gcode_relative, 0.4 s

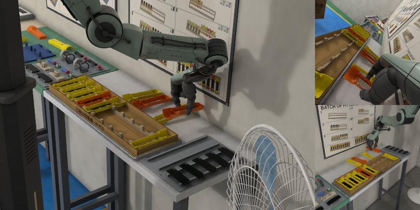R 427 -352 66, 2 -2 -100, 56 83 -1, 16, tips 19 31 148, 20 79 150, 8 52 79, -13 49 71. Base. Camera -1048 -806 870, 83 31 -46, 36 -93 2

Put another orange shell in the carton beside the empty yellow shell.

G91 G1 X-18.8 Y13.2 Z8.0 A-0.4 B-0.5 C-25.1 S0.8
M100 (middle) 0.1 1.5 -2.5
M100 (ring) 0.0 1.8 -2.7
